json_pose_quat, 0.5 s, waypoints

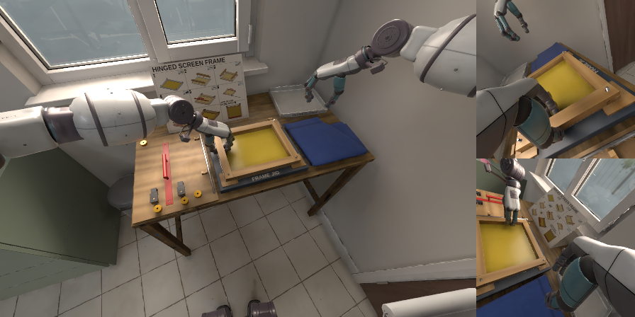R 728 -400 224, -1 0 -100, 68 74 -1, 50, tips 22 23 153, 30 93 155, 6 93 154. L 674 1 53, 0 -1 -100, -18 98 -1, 24, tips 21 -36 153, 30 -80 154, 6 -81 154. Base. Head -8 54. Camera 185 -10 640, 59 -8 -80, -13 -99 0
{"right": {"position": [0.728, -0.400, 0.224], "rotation": [0.003, -0.363, -0.932, 0.003], "gripper": 0.050, "thumb": [0.022, 0.023, 0.153], "index": [0.030, 0.093, 0.155], "middle": [0.006, 0.093, 0.154]}, "left": {"position": [0.674, 0.001, 0.053], "rotation": [0.002, 0.088, -0.996, 0.007], "gripper": 0.024, "thumb": [0.021, -0.036, 0.153], "index": [0.030, -0.080, 0.154], "middle": [0.006, -0.081, 0.154]}, "base": [0.000, 0.000, 0.000], "head": [-0.134, 0.935]}

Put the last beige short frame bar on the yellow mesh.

{"right": {"index": [0.030, 0.092, 0.155], "middle": [0.006, 0.094, 0.154]}, "left": {"position": [0.673, 0.001, 0.051], "rotation": [-0.002, 0.088, -0.996, 0.008], "gripper": 0.026, "thumb": [0.021, -0.035, 0.153], "index": [0.030, -0.081, 0.154], "middle": [0.006, -0.082, 0.154]}, "base": [0.000, -0.001, 0.000], "head": [-0.133, 0.935]}
